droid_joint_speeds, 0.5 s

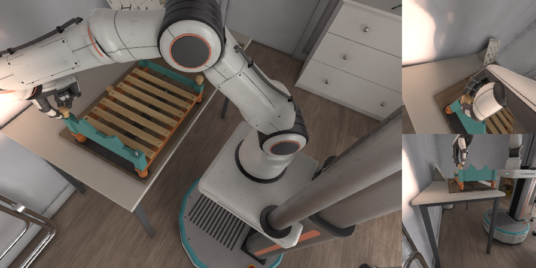R joints -33 37 78 -63 83 83, 682 248 987, 0 1 -100, 53 -85 -1, 24, tips 21 43 176, 34 87 178, 9 89 178, -14 57 85, -30 57 77. Torso joints 541. Base. Camera 81 421 1617, 24 -48 -84, -83 -55 8

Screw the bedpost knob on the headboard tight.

[0.05, 0.56, -0.97, -0.30, 1.33, 0.05, 0.84, -0.002, -0.024, 0.007, 0.002, 0.013, 0.003, 0.001, 0.015, 0.005, 0.000, 0.000, 0.001, -0.002, -0.001, 0.001, 0.000, 0.000, 0.000, 0.000]
